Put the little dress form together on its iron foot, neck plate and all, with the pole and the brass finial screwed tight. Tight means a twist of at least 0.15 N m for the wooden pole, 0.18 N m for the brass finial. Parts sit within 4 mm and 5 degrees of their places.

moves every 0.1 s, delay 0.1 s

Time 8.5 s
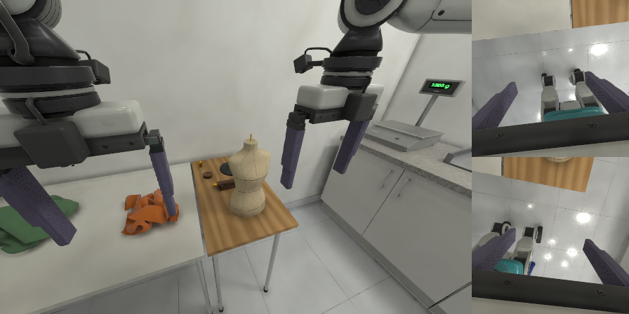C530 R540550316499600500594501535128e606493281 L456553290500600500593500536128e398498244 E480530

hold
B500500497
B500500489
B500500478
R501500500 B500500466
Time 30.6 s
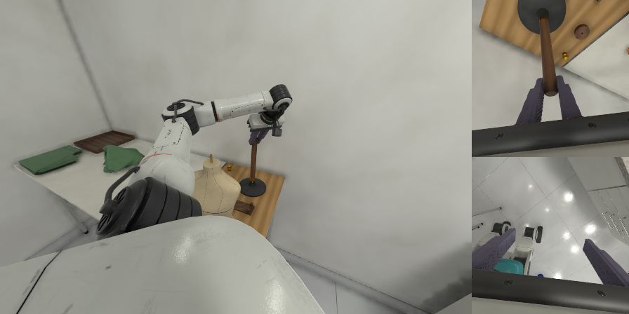C530 R588551187500600500535500406128e552493121 L519576415480581555406500466024e461534358 E570530

hold
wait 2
L500501500
L500503500
L500505500
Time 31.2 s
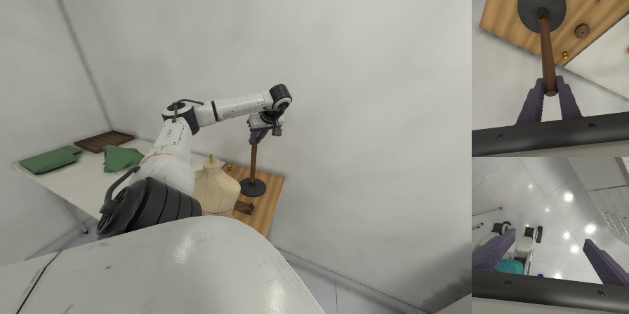C530 R588551187500600501535500406128e552493121 L519576415480581555406500466024e461534358 E570530

L500505499
L500500500
hold
hold
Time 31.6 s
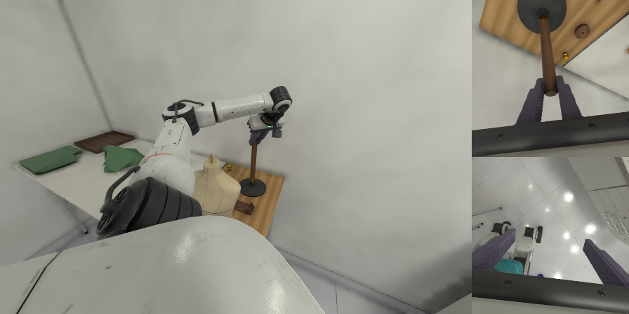C530 R588551187500600501535501406128e553493121 L519577415480581556406500466024e461534358 E570530

hold
hold
hold
L500498500
L500496499
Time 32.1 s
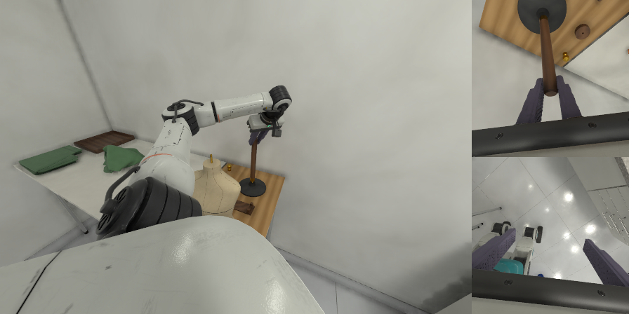C530 R588551187500600501535501406128e552493121 L519577415480581555406500466024e461534358 E570530

L501497497
L502499496
hold
hold
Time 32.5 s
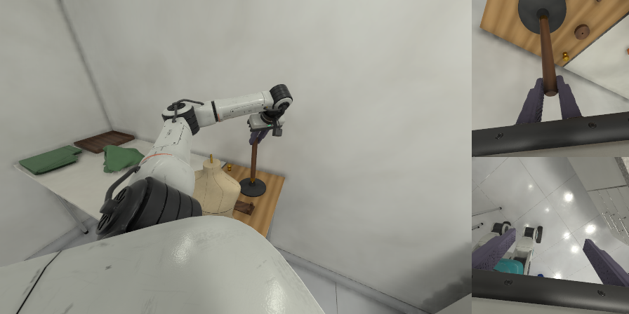C530 R588551187500600501535500406128e553493121 L519576414480581555406500466024e461534358 E570530

hold
L500501500
L500503500
L499504500
L499505500
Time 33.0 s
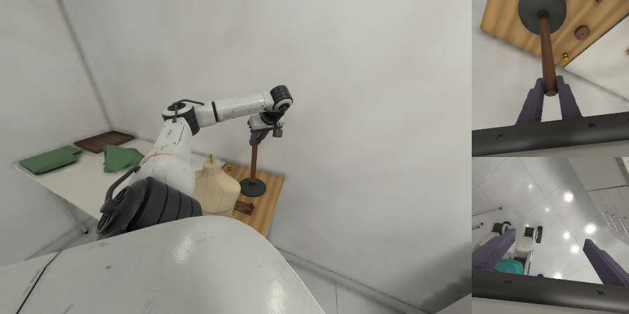C530 R588551187500600501535500406128e552493121 L519577414480581555406500466024e461534358 E570530

L500507500
L500500500
hold
hold
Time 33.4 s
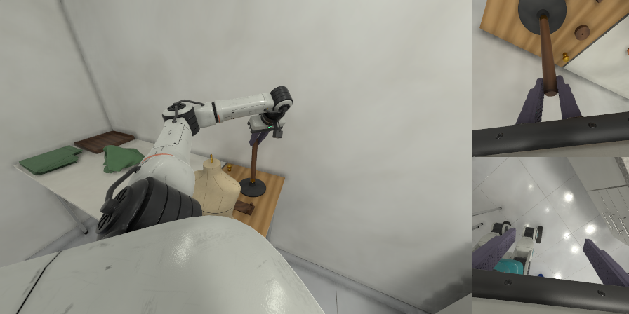C530 R588551187500600501535501406128e552493121 L519576414480581556406500466024e461534358 E570530

hold
L500500500
hold
L500499500
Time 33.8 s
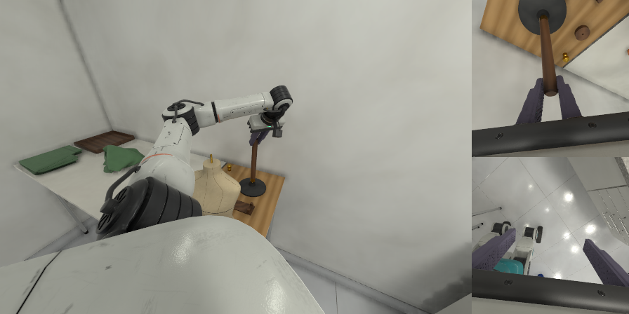C530 R588551187500600501535501406128e552493121 L519576414480581555406500466024e461534358 E570530

L500498500
L499497500
L498498501
L498499501
hold
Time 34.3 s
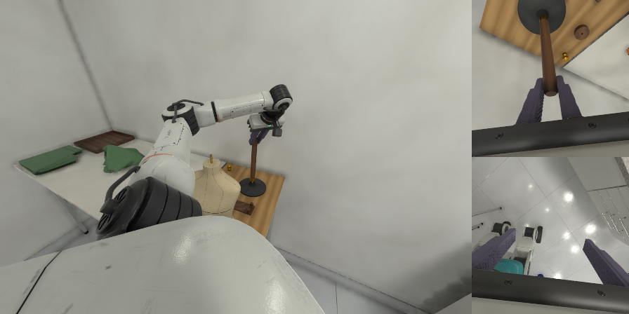C530 R588551187500600501535500406128e552493121 L519576414480581555406500466024e460534358 E570530

hold
L500500500
L500502500
L500504500
L500505500
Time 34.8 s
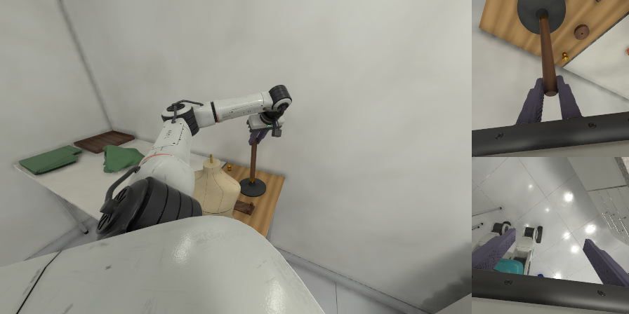C530 R588551187500600501535500406128e553493121 L519576415480581555406500466024e460534358 E570530

L500506500
L500500501
hold
hold
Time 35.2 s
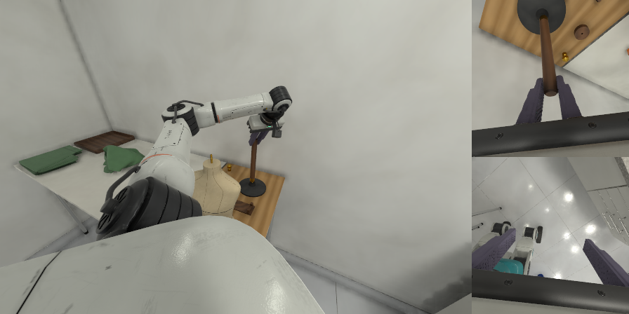C530 R588551187500600501535501406128e552493121 L519576415480581555406500466024e460534358 E570530

hold
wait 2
L500498500
L500497500
L502497500499500500500
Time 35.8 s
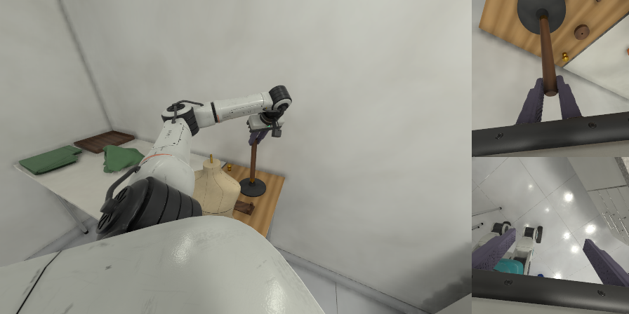C530 R588551187500600501535500406128e552493121 L519576415480581555406500466024e460534358 E570530

L503499500
hold
hold
hold
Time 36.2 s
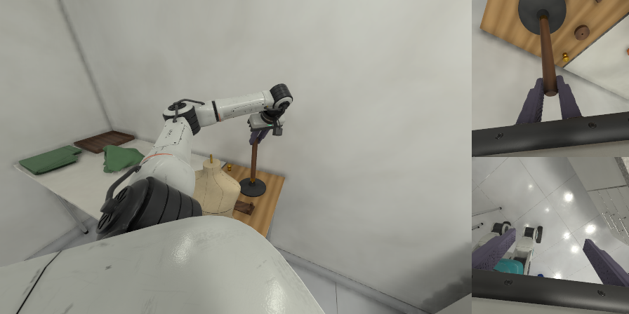C530 R588551187500600500535500406128e552493121 L519576415480581554406500466024e461533358 E570530

L500500500
L501503500
L500505500
L500505500
L500500500
